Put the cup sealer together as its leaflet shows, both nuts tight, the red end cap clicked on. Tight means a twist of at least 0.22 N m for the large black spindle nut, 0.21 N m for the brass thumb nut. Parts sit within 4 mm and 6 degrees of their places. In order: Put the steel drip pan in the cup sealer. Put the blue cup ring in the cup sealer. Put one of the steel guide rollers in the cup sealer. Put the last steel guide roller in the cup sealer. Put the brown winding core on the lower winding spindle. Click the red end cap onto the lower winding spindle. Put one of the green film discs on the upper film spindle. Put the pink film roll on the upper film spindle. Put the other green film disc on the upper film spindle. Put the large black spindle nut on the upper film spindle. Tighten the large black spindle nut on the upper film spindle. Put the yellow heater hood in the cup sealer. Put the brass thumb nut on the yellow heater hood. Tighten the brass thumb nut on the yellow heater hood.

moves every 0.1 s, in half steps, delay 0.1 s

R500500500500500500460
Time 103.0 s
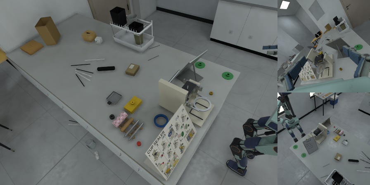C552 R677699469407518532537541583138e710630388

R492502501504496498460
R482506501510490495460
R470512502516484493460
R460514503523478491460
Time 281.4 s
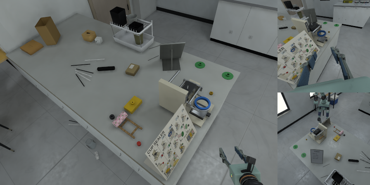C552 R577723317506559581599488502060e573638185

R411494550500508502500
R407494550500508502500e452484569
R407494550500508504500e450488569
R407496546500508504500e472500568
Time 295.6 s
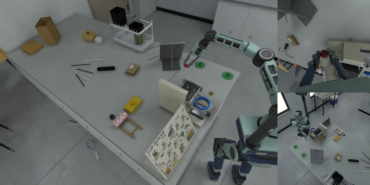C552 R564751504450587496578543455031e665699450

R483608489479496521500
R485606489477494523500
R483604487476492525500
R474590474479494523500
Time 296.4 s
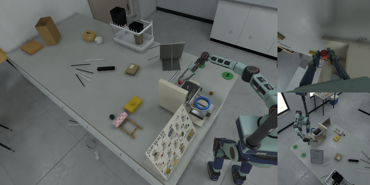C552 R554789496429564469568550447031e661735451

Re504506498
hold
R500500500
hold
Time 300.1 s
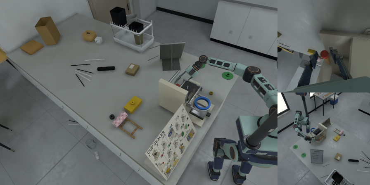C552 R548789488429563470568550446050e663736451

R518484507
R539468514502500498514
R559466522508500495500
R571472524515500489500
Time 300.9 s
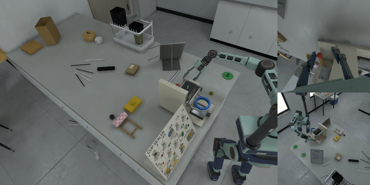C552 R570783494439577484574550455064e679724451

R581510517529500478500
R587508520530500476500
R587508518527502478500
R589510520529502478500
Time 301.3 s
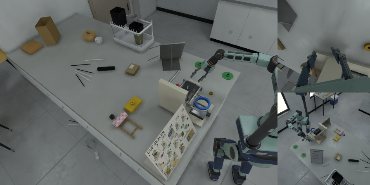C552 R588785498453588503582545465064e692713448

R591510520529500478500e542450475
R593510520528500476500e536452474
R595508520528502476500e534452472
R593508520529502478500
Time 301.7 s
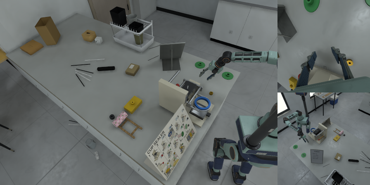C552 R608788502468592524589538474064e702701442

R591510518529502478500
R591508520529502478500e524462473
R591508520529502478500e524474475
R591508520530502476500e523484479
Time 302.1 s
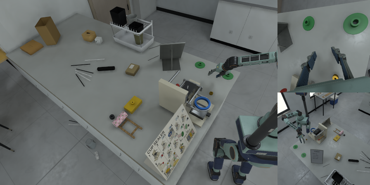C552 R626789506482589543593529479064e708692435

R587508518530502476500e523496483
R583508519529502478500e525506486
R581508519529500478500e523516489
R579506517529502478500e525522492
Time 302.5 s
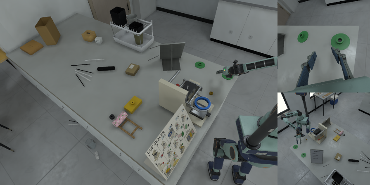C552 R646791510497579562597517484064e714690431

R573506515527502478500e524530494
R565506512527502480500e520532495
R551504511523502483500e516526497
R534502508515500489500
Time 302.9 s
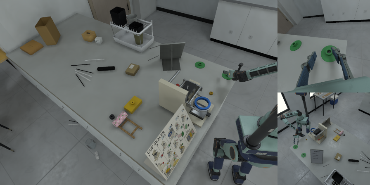C552 R662793513509564577599505485064e720696429

R516500505506500494500
hold
hold
hold
hold
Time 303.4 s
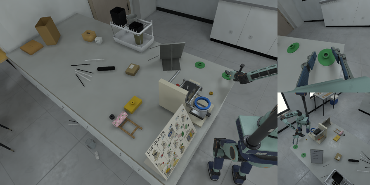C552 R666793514512558581599501485064e721698429

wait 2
R503522508500500498500
R505544518
R502556524
R505554522
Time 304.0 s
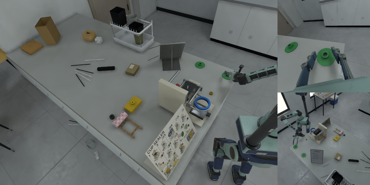C552 R667796515512558581599500485064e720702431

R505542518
R503530512
R502516506
hold
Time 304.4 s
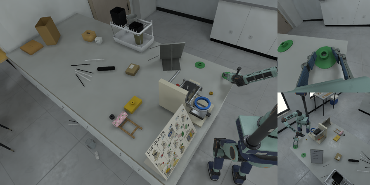C552 R668807520512558581599500485064e719710433

hold
R500498500500500500460
R500498500500500500460
R500500500500500500460
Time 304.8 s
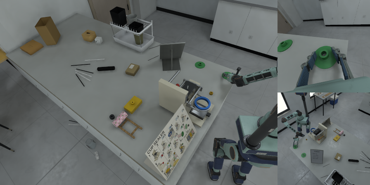C552 R668808521512558581599500485062e719711433

R500500500500502500463
hold
hold
hold
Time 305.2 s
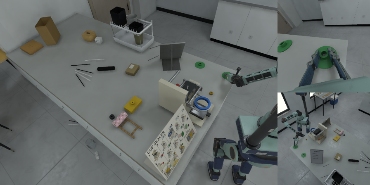C552 R668808520513558581599500484035e719711434

hold
R498474500500498498500
R496446500500496496500
R486434497497492492500
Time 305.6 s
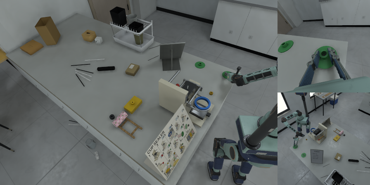C552 R667804521513557581599499485034e719709433

R476438494495484484500
R466454492493478478500
R462474492494476476500
R462482492494476474500
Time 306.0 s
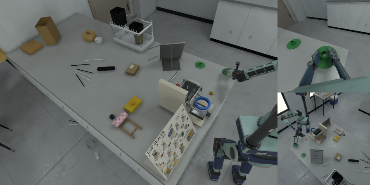C552 R662792519510559580599486499034e715695432

R462484494492476473500
R460482491492476473500
R458482491492476473500
R456482491492476475500
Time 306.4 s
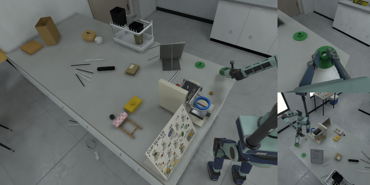C552 R653789517507562579593467518034e706685434

R456482491492476475500
R455480489492476473500
R453480489492476473500
R453480489492476475500
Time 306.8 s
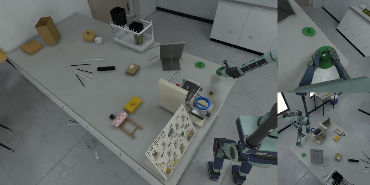C552 R645785515505565576581453534034e695676435

R453478489492476475500
R449476489492476475500
R447478489494476476500
R445478488494476474500
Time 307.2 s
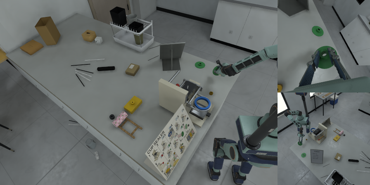C552 R632780513504569573560440553034e683668433

R443476486492476473500
R441474486492476473500e453478489
R439472486492476475500
R437472486492476475500
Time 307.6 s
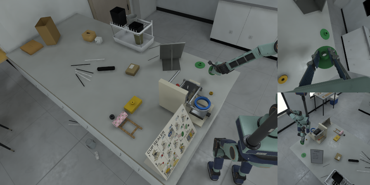C552 R620775510505572569536434566034e671663431

R433472484492474473500
R433470486494476474500
R431470486494476476500
R431470484492476475500
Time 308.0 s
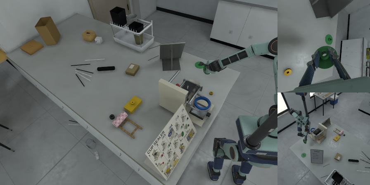C552 R605768506507575566510434574034e661660429

R429470483492474473500
R427470483494474474500e462512504
R429470483494476476500
R431470486494476476500
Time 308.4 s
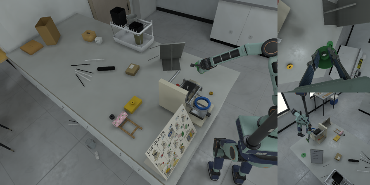C552 R591762503509577563486438577034e652661429

R429468485492474473500
R433472484492474473500
R433472484494476476500
R435472486496476476500
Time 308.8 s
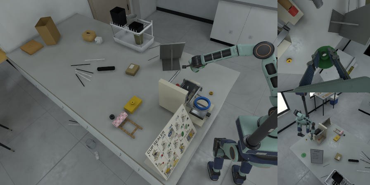C552 R576756500512579560460448576034e642664429

R437472488494476476500
R441474486494474474500
R441474484494474474500
R438478474495478478500
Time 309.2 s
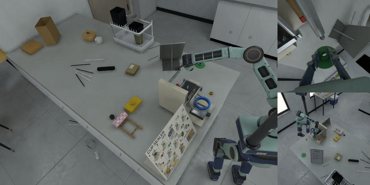C552 R562750497517579559437462568034e630670428

R436484464497482484500
R450490463499490490500
R468496470
R485500483
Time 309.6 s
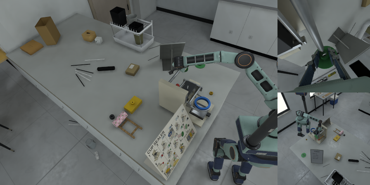C552 R549746490520579559425474560034e619674425

hold
hold
hold
hold
